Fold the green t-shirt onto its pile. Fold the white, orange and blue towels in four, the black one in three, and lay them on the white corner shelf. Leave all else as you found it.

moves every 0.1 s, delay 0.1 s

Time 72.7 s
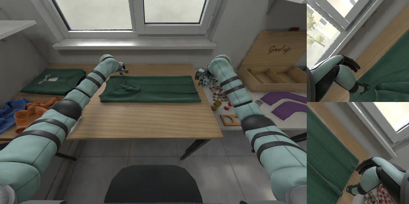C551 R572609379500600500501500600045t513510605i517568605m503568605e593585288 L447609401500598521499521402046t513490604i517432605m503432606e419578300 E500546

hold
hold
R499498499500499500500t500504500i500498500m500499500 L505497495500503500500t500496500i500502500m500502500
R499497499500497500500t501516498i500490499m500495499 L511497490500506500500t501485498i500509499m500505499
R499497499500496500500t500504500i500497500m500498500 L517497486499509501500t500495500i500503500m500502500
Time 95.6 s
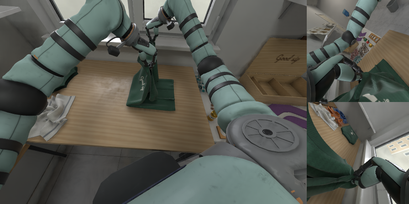C554 R500562398501598521404495529000t512531604i518539605m503540606e557557333 L497562340501599517401503488000t513465605i518454605m503457606e427546283 E474549

hold
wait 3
R498498498 L498498498 B499499500
R495498498 L496498498 B498497499
R493498498 L493498498 B498495498
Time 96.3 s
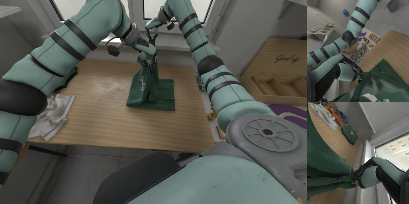C554 R500562398501598521404495529000t512531604i518539604m503540606e557557333 L496562340501599517401503488000t513465605i518454605m503457606e427546283 E474549

R491498499 L491499499 B496494498
R487498500500499500500 L489499499500499500500 B495492498
R484497498 L486498498 B494490497
R483497498 L484498499 B493489497
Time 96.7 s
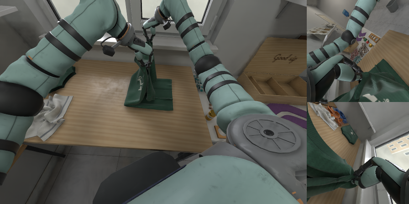C554 R495562399501598520404495528000t512531604i518539605m503540606e553556334 L493562341501599517401503487000t513465605i518454605m503457606e424546282 E474549

R482498498 L483498499 B493488497
R481498498501499500500 L481498498500499500500 B493487496
R480498499 L482499499 B492487496
R480498499 L482499499500499500500 B492488497
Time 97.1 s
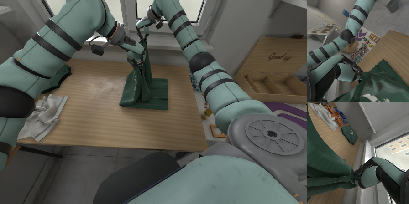C554 R487562399501598521404495527000t512531604i518539604m503540606e547554334 L485562341501599517401503486000t513465605i518454605m503457606e419547281 E474549

R481497498500499500500 L483498498 B493488497
R483498498 L483498498 B493489496
R485499498 L485499499 B494490497
R487498498 L487498499500499500500 B495491498
